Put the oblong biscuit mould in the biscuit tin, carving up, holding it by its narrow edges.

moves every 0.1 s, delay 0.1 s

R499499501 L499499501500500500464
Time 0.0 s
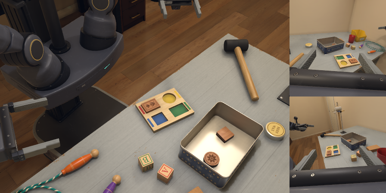C549 R453630347590514542542508409110e383580386 L537636463512513402401494487110e482569537

L496502495501501501500
L491505487503504503500
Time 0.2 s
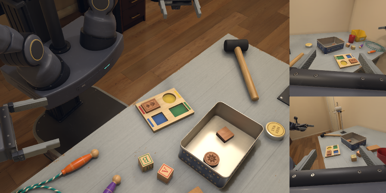C549 R453630347590514542542508409110e383580386 L537637462512513402401494487110e482569537

L484510475506506504500
L478514466509506505500
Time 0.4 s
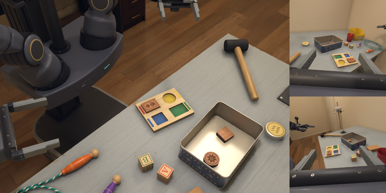C549 R453630347590514542542508409110e383580386 L534639457507517402401492491096e483569536

L472517458512505506500
L471517455513503505500
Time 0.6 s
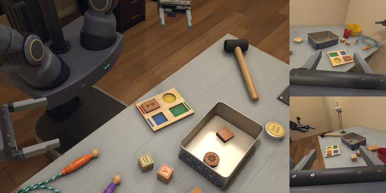C549 R453630347590514542542508409110e383580386 L529643448502526403401488495074e484570536

L472517455514500503500
L472517454516498502500
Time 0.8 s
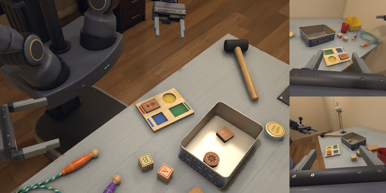C549 R453630347590514542542508409110e383580386 L521647436501538408401485493074e486570534

L473515457517494501500
L474512460517491500500
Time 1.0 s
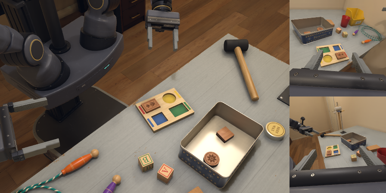C549 R453630347590514542542508409110e383580386 L517650428503547412402485489074e488570532

L477509467515491499500
L485504477510491499500
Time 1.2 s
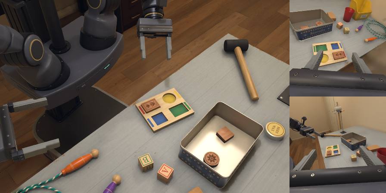C549 R453630347590514542542508409110e383580386 L512652419510558419403488479074e491570528

L489503483508492499500
L490504486508493499500e505499481
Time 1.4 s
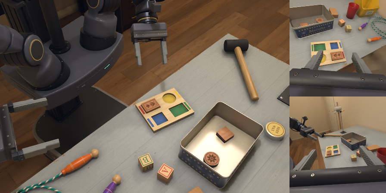C549 R453630347590514542542508409110e383580386 L510653416515562423404490473074e493570524

R500499501 L491512485510492499500e504499471
L492520482512489499500
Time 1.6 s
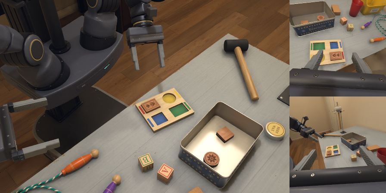C549 R453630347590514542542508409110e383580386 L508655413519567428406492468074e493570519

L496529482512487499500
L500534485510487499500
